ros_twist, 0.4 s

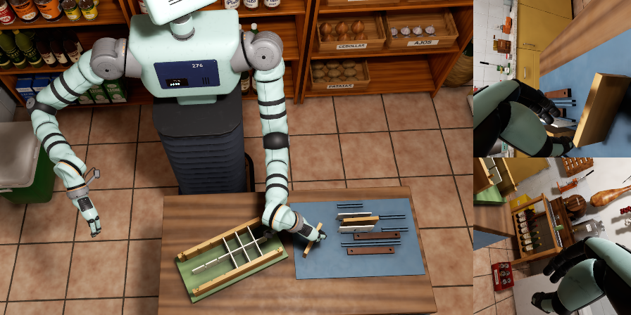R 475 -321 203, 39 -16 -91, 79 56 24, 24, tips 13 21 105, 18 57 105, 3 57 105. L 488 367 115, -39 32 -86, -63 -77 0, 27, tips 12 -19 104, 18 -59 105, 4 -59 105. Base. Camera 910 164 1487, -45 -2 -89, 4 100 -4

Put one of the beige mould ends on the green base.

right_twist: {linear: {x: 0.000, y: 0.000, z: 0.000}, angular: {x: 0.00, y: 0.00, z: 0.00}}
right_gripper: {position: 0.024}
right_thumb: {thumb_x: 0.000, thumb_y: 0.000, thumb_z: 0.000}
right_index: {index_x: 0.000, index_y: 0.000, index_z: 0.000}
right_middle: {middle_x: 0.000, middle_y: 0.000, middle_z: 0.000}
left_twist: {linear: {x: -0.023, y: 0.038, z: -0.060}, angular: {x: 0.01, y: 0.01, z: 0.27}}
left_gripper: {position: 0.028}
left_thumb: {thumb_x: 0.000, thumb_y: 0.000, thumb_z: 0.000}
left_index: {index_x: 0.000, index_y: 0.000, index_z: 0.000}
left_middle: {middle_x: 0.000, middle_y: 0.000, middle_z: 0.000}
cmd_vel: {linear: {x: 0.000, y: 0.000}, angular: {z: 0.000}}
